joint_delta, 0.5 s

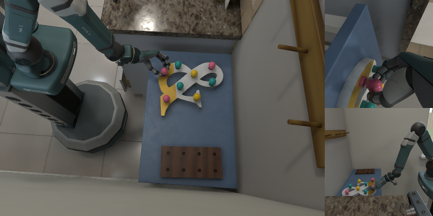R joints -12 26 138 -46 -67, 564 86 59, 70 -41 -58, 50 86 0, 26, tips 15 27 124, 24 68 125, 6 68 125. Torso joints 550. Base. Camera 633 -366 895, -5 31 -95, 99 16 0

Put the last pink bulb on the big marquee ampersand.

R500506499495500485t500505499i500498500m500497499 B500500500
